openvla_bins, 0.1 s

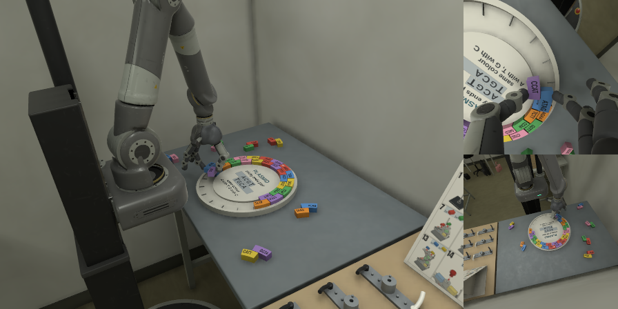R -81 41 1321, 7 88 47, -91 -14 39, 43, tips 0 -35 176, 30 94 176, 0 32 178, -30 99 175. Base. Camera 720, -9 -88 -47

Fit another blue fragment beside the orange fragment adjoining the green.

126 128 130 128 126 127 48 128 128 128 128 128 128 128 128 128 128 128 128 128 128 128
